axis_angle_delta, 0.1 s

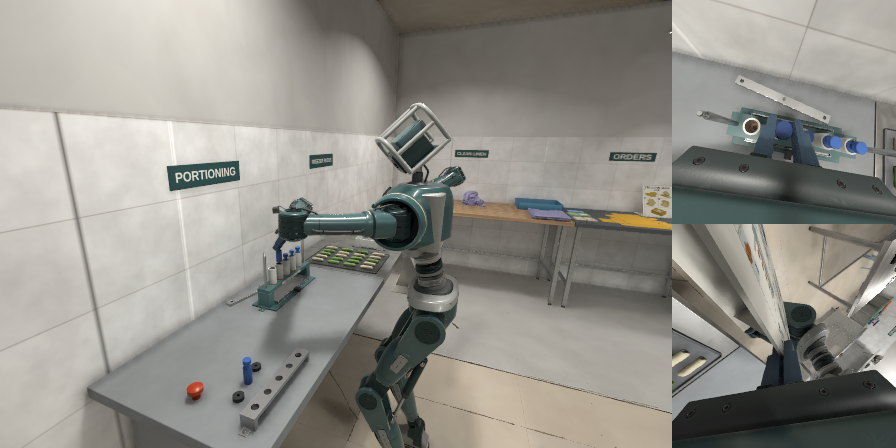R 108 -409 188, -40 61 -68, -87 -1 50, 2. L 549 130 223, 57 1 -82, 1 -100 -1, 21. Base. Camera -157 1169 638, 38 -89 -25, -92 -40 1

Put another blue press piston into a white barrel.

right position: 0.0 0.0 0.0; rotation: 0.02 1.00 0.00 0.1; gripper: 0.0
left position: 0.0 0.0 -0.1; rotation: 0.50 -0.66 -0.55 0.4; gripper: 1.7
base: 0.0 0.0 0.0
